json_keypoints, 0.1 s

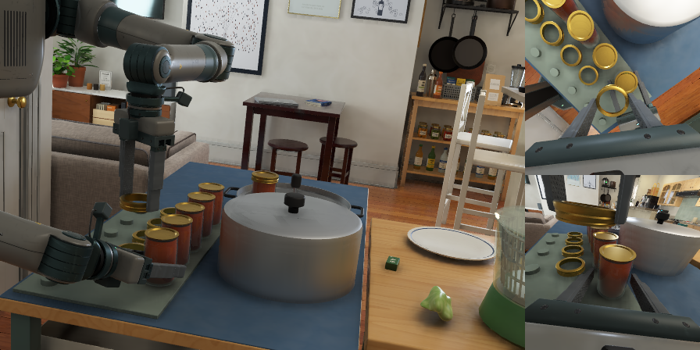R 646 10 42, -5 94 -34, 100 5 -1, 86. L 601 -12 170, -1 0 -100, 99 -14 -1, 73. Base. Camera 1390 -832 535, -51 82 -25, 83 55 10
{"right": {"points": [651.9, -102.8, 82.9, 592.9, 6.9, 42.1, 698.3, 12.6, 41.5]}, "left": {"points": [601.4, -12.2, 290.3, 647.0, -19.0, 170.1, 554.4, -5.8, 170.6]}, "base": [0.0, 0.0, 0.000]}

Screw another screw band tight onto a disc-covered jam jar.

{"right": {"points": [652.1, -99.1, 83.0, 593.3, 10.7, 42.2, 698.7, 16.2, 41.7]}, "left": {"points": [639.1, 5.7, 271.2, 682.9, 5.3, 151.3, 595.6, 4.7, 151.2]}, "base": [0.1, -0.1, 0.000]}
